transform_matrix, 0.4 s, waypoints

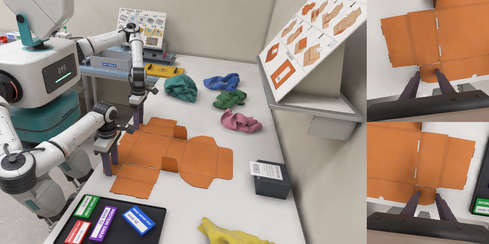R 377 -136 14, -1 6 -100, -1 -100 -6, 51. L 378 189 14, 0 -6 -100, -1 -100 6, 51. Base. Camera 717 -814 695, -10 84 -53, 98 16 8
right matrix: 1.000 -0.009 -0.005 0.377 -0.009 -0.998 0.059 -0.136 -0.006 -0.059 -0.998 0.014; gripper: 0.051
left matrix: 1.000 -0.009 0.000 0.378 -0.009 -0.998 -0.058 0.189 0.001 0.058 -0.998 0.014; gripper: 0.051
base: 0.000 0.000 0.000

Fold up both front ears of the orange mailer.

right matrix: 1.000 -0.007 -0.005 0.377 -0.006 -0.998 0.067 -0.123 -0.006 -0.067 -0.998 0.044; gripper: 0.050
left matrix: 1.000 -0.011 -0.002 0.378 -0.011 -0.998 -0.068 0.177 -0.001 0.068 -0.998 0.045; gripper: 0.050
